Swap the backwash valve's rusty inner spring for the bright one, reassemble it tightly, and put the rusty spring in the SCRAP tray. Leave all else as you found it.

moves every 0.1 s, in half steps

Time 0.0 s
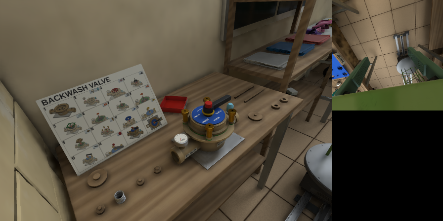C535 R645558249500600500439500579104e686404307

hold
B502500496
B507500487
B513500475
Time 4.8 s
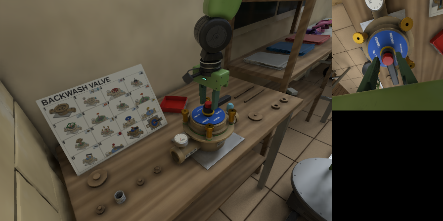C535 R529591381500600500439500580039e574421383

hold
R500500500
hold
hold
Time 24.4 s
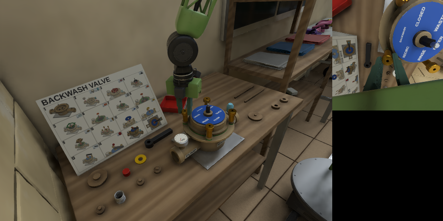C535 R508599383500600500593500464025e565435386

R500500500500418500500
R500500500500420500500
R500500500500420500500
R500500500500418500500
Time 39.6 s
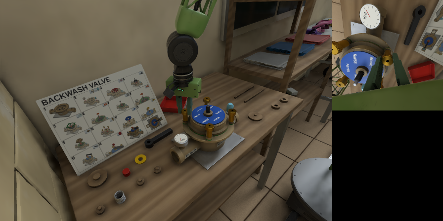C535 R508599383500600500406500534026e565435386

R500500500500418500500
R500500500500420500500
R500502500500420500500
R500502500500418500500
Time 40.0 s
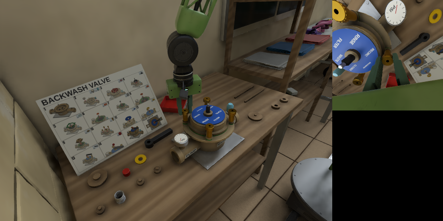C535 R508599383500600500404500474026e565435385

R500502500500418500500
R500502500500418500500
R500502500500418500500
R500502500500418500500
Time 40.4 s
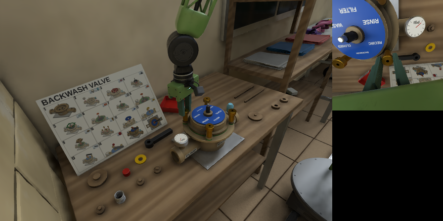C535 R508599383500600500437500422026e565435385

R500502500499418498500
R500502500499418498500
R500502500500440500500
R500502500500474500500
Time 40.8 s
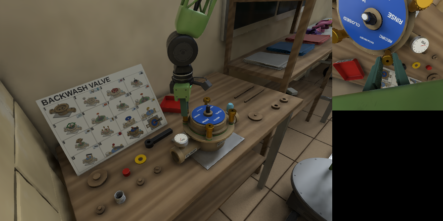C535 R508599383500600500482500402026e565435385

R500502500500494500500
hold
R500502500500500500510
R500502500500522500508
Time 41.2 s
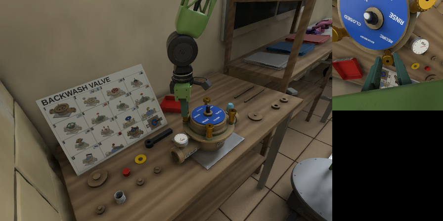C535 R508599383500600500481500402035e565435386

R500500500500556500500
R500498500500576500500
R500500500500582500500
R500500500500582500500
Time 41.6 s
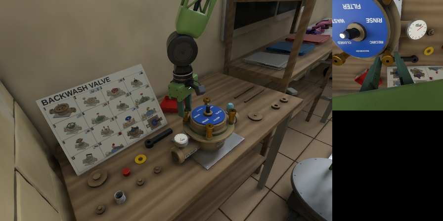C535 R508599383500600500431500427034e565435386

R500500500500582500500
R500500500500582500500
R500500500500580500500
R500500500500580500500
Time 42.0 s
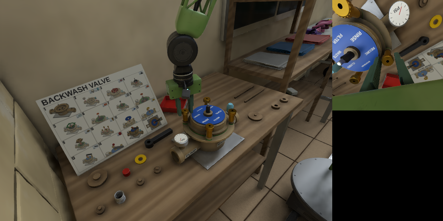C535 R508599383500600500402500480034e565435386

R500500500500582500500
R500500500502582499500
R500500500502582499500
R500500500500582500500
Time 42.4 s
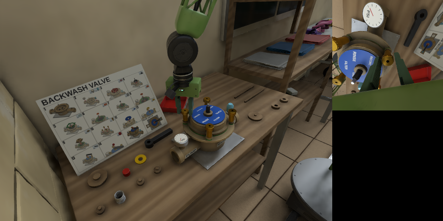C535 R508599383500600500409500541034e565435385

R500500500500582500500
R500500500500582500500
R499500498500582500500
R500500500500582500500
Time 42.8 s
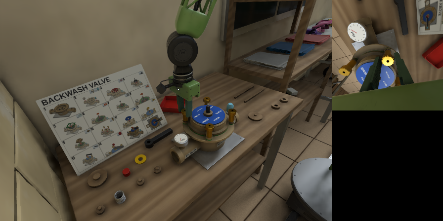C535 R508599383500600500450500587034e565435386

R500500500500580500500
R500500500500580500500
R500500500500582500500
R500500500500582500500
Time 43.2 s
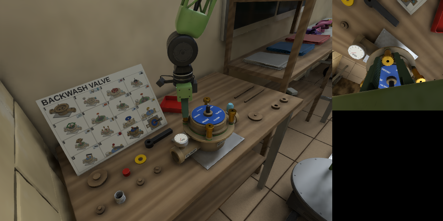C535 R508599383500600500509500600034e565435386

R500500500500582500500
R500500500500582500500
R500500500500582500500
R500500500500582500500
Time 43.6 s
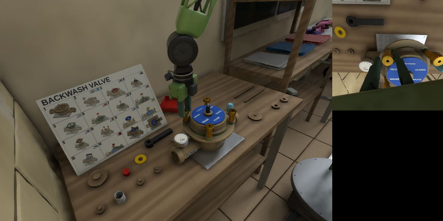C535 R508599383500600500566500575034e565435386

R500500500500582500500
R500500500500580500500
R500500500500580500500
R500500500500582500500
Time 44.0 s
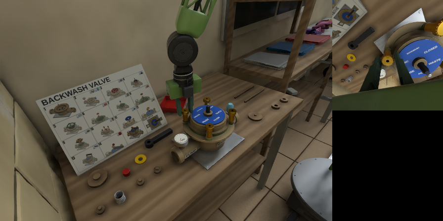C535 R508599383500600500597500524034e565435386

R500500500500582500500
R500500500500582500500
R500500500500582500500
R500500500500562500487
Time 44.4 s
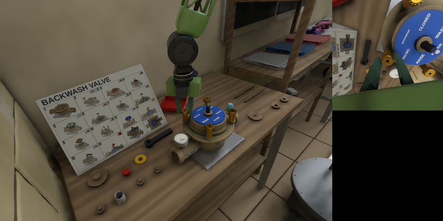C535 R508599383500600500593500464034e565435386

R500500500500500500500
R500500500500442500500
R500500500500420500500
R500500500500418500500
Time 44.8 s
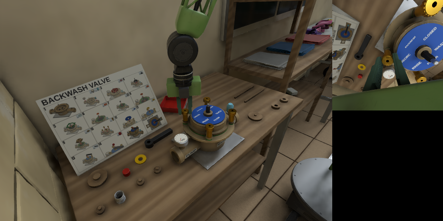C535 R508599383500600500600500503026e565435386

R500500500500418500492
R500500500500418500500
R500500500500418500500
R500498500500418500500
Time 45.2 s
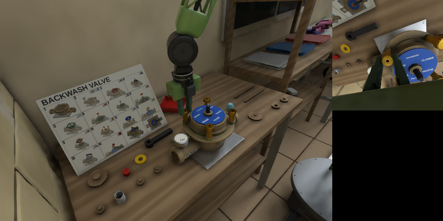C535 R508599383500600500580500560026e565435386

R500498500500418500500
R500498500500418500500
R500498500500418500500
R500498500500418500500
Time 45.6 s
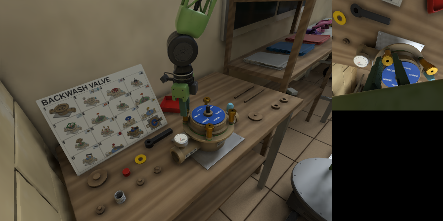C535 R508599383500600500529500596026e565435386

R500498500500418500500
R500498500500418500500
R500498500500418500500
R500498500500418500500
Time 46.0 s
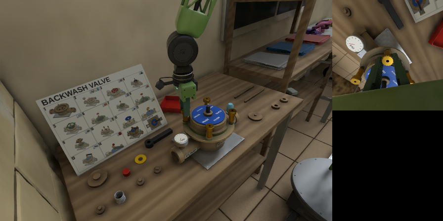C535 R508599383500600500468500595026e565435386

R500498500500418500500
R499498498500420500500
R499498498500420500500
R500496500498418501500
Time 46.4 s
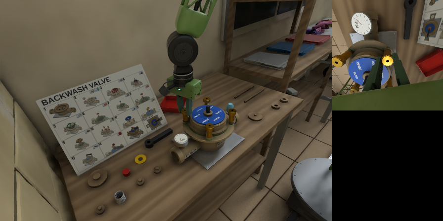C535 R508599384500600500419500559026e565435385

R500496500500418500500
R500496500500418500500
R499496498500418500500
R499496498500418500500
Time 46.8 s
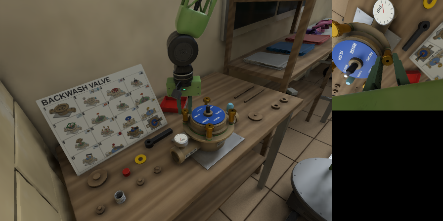C535 R508599384500600500400500501026e565435385

R499496498500418500500
R500496500500418500500
R502496499500418500500
R502496499500418500500
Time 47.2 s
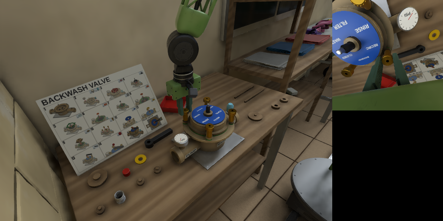C535 R508599383500600500418500442026e565435385

R500498500499418498500
R500500500499418498500
R500500500500418500500
R500498500500422500500
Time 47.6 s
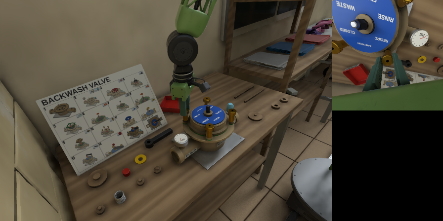C535 R508599383500600500467500406026e565435385

R500498500500448500500
R500500500500478500500
hold
hold
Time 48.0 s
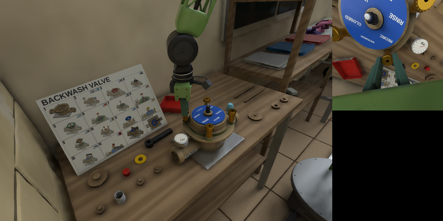C535 R508599383500600500483500401026e565435385

R500488500
R500478500500504500500
R499478503500522500500
R499482507500542500500
